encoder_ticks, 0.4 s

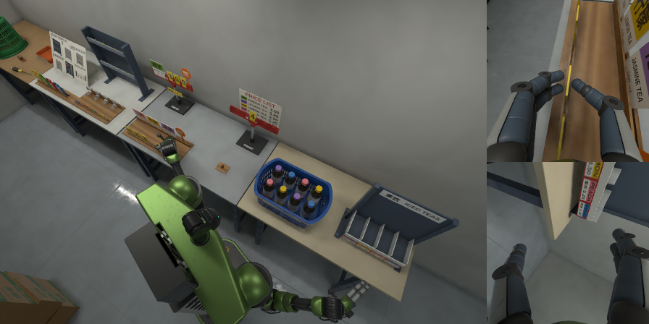R joints 50 8 134 6 -109 -48, 465 -537 109, 90 -20 -39, 43 29 85, 126, tips 0 -75 146, 12 74 147, -12 74 147. L joints 77 16 116 9 -76 109, 166 806 76, -34 66 -67, 91 40 -7, 11, tips 0 14 146, 12 -14 146, -12 -14 147. Torso joints 366. Base. Camera 4 -285 1442, 32 41 -86, 78 -62 -1
2612,2133,3571,2111,803,1507,126,0,-75,146,12,74,147,-12,74,147,2922,2229,3367,2146,1183,3293,11,0,14,146,12,-14,146,-12,-14,147,366,0,0,2048

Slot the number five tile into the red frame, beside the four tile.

2612,2133,3571,2111,803,1507,126,0,-75,146,12,74,147,-12,74,147,2922,2227,3365,2147,1189,3292,0,0,7,146,12,-6,147,-12,-6,147,366,0,0,2048
